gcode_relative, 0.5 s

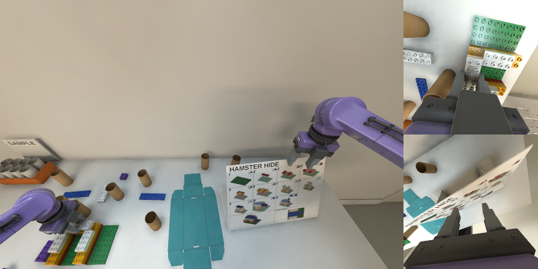R 421 -357 308, 0 0 -100, -26 -97 0, 51. L 315 486 75, 0 0 -100, -100 1 0, 30. Base. Camera 134 -2 718, 73 -2 -68, -3 -100 0

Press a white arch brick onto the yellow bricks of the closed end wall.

T1 G91 G1 X0.0 Y0.0 Z0.0 A0.0 B0.0 C0.0 S52.0
T2 G91 G1 X0.3 Y0.0 Z-8.9 A0.0 B0.0 C0.0 S20.4
